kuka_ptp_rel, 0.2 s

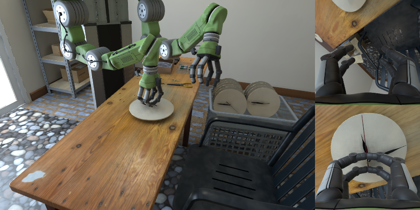R joints -32 -10 80 45 113 156 33, 450 30 37, 0 0 -100, -36 93 0, 0, tips 19 -6 130, 18 4 131, -18 6 130, -18 -6 131. L joints 10 2 77 54 85 -149 -16, 589 199 171, 35 -31 -88, -11 92 -36, 66, tips 18 41 147, 18 -41 147, -18 -40 147, -18 41 147. Torso joints 489. Camera 1157 -289 489, -77 39 -51, 44 90 2

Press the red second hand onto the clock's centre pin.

R: PTP_REL {A1 -0.21, A2 0.14, A3 -0.51, A4 0.31, A5 0.16, A6 -0.17, A7 0.37}
L: GRIP(66.0)
